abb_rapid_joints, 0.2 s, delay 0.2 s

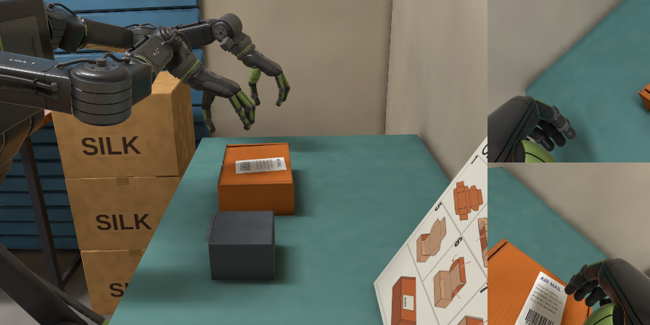R joints 79 6 -84 96 36 -90 82, 509 81 955, 11 0 -99, 99 6 11, 65, tips 15 7 124, 21 87 125, 4 87 126, -13 87 122, -27 89 109. L joints 58 57 -51 90 60 -65 22, 581 349 935, 1 -1 -100, -100 9 -1, 43, tips 15 -18 124, 21 -76 126, 4 -76 125, -12 -77 122, -27 -78 109. Torso joints 412. Base. Camera 667 -978 1297, -11 92 -38, 99 10 -5
T_ROB_R: MoveAbsJ [79.2,6.4,-84.1,95.7,36.4,-90.5,82.3], vmax, fine, tool0;
T_ROB_R: g_MoveTo 64.8;
T_ROB_R: Set_thumb [15.3,7.3,124.3];
T_ROB_R: Set_index [20.7,86.8,125.2];
T_ROB_R: Set_middle [4.3,87.4,125.6];
T_ROB_R: Set_ring [-12.6,87.3,121.7];
T_ROB_R: Set_little [-27.1,89.4,109.1];
T_ROB_L: MoveAbsJ [58.1,57.3,-51.4,89.8,59.9,-65.1,22.1], vmax, fine, tool0;
T_ROB_L: g_MoveTo 43.2;
T_ROB_L: Set_thumb [14.9,-17.7,124.5];
T_ROB_L: Set_index [21.1,-76.0,125.6];
T_ROB_L: Set_middle [3.8,-75.8,125.4];
T_ROB_L: Set_ring [-12.4,-77.0,121.9];
T_ROB_L: Set_little [-27.1,-78.4,109.1];
Set_torso [412.3];
Set_base [0.0,0.0,0.0];

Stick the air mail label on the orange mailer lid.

T_ROB_R: MoveAbsJ [80.7,16.7,-81.2,105.4,39.5,-91.9,80.1], vmax, fine, tool0;
T_ROB_R: g_MoveTo 93.5;
T_ROB_R: Set_thumb [15.3,-7.5,124.3];
T_ROB_R: Set_index [20.7,101.2,125.2];
T_ROB_R: Set_middle [4.3,101.2,125.6];
T_ROB_R: Set_ring [-12.7,101.0,121.9];
T_ROB_R: Set_little [-27.3,100.3,104.8];
T_ROB_L: MoveAbsJ [58.1,57.4,-51.3,89.8,59.9,-65.1,22.1], vmax, fine, tool0;
T_ROB_L: g_MoveTo 42.8;
T_ROB_L: Set_thumb [14.7,-17.9,124.7];
T_ROB_L: Set_index [21.1,-76.4,125.6];
T_ROB_L: Set_middle [3.8,-75.9,125.4];
T_ROB_L: Set_ring [-12.4,-76.9,121.9];
T_ROB_L: Set_little [-27.2,-78.5,109.1];
